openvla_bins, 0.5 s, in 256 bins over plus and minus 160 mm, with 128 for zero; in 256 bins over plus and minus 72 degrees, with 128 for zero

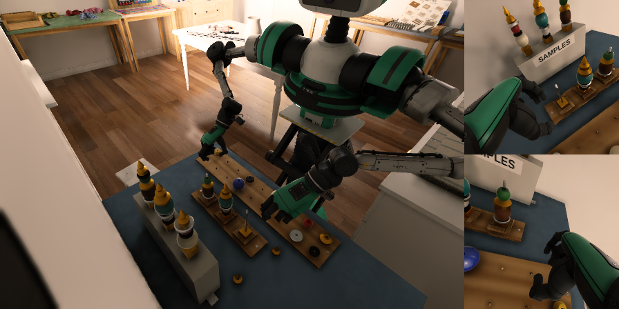R -71 19 951, 9 88 47, -89 28 -35, 26, tips 16 18 106, 16 76 108, 7 43 74, -10 40 66, -21 39 60. L 118 149 649, -16 58 80, 86 -32 40, 42, tips 15 -18 124, 24 -75 126, 6 -75 125, -10 -41 66, -21 -39 60. Base. Camera 702, 1 -76 -66

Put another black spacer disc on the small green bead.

201 160 100 125 152 149 70 128 128 128 128 128 128 128 128 128 128 128 128 128 128 128 206 164 155 127 142 142 114 128 128 128 128 128 128 128 128 128 128 128 128 128 128 128 128 128 128
